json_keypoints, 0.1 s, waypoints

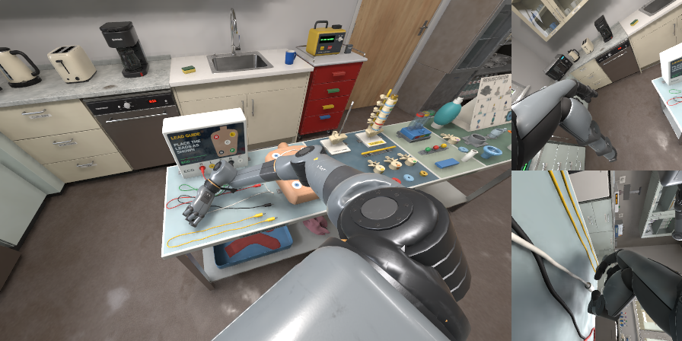R 544 -43 20, 35 63 -70, -76 62 18, 10, tips 17 28 108, 26 65 109, 6 44 75, -13 41 67. L 521 294 598, 0 0 -100, -100 0 0, 96, tips 17 13 122, 29 -106 123, 6 -107 125, -18 -107 121. Base. Head -36 47. Camera 114 -46 661, 55 -40 -74, -59 -81 0
{"right": {"points": [501.7, -117.9, 103.6, 555.3, -52.0, 17.5, 532.6, -33.4, 22.8], "thumb": [17.3, 28.1, 107.6], "index": [25.6, 64.8, 108.8], "middle": [5.6, 44.0, 74.9], "ring": [-13.1, 40.6, 66.5]}, "left": {"points": [521.4, 294.2, 718.2, 463.3, 294.3, 598.3, 579.3, 294.2, 598.2], "thumb": [16.9, 12.7, 121.9], "index": [29.1, -106.0, 123.5], "middle": [5.6, -106.9, 124.6], "ring": [-18.0, -107.0, 121.0]}, "base": [0.0, 0.0, 0.000], "head": [-0.625, 0.828]}

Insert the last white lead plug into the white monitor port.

{"right": {"points": [502.7, -117.1, 89.8, 555.6, -52.0, 2.7, 532.6, -33.0, 8.2], "thumb": [17.2, 27.8, 107.9], "index": [25.4, 64.4, 108.9], "middle": [5.6, 43.3, 74.3], "ring": [-13.4, 40.7, 65.8]}, "left": {"points": [521.2, 294.4, 718.2, 463.1, 294.4, 598.3, 579.1, 294.4, 598.2]}, "head": [-0.613, 0.825]}
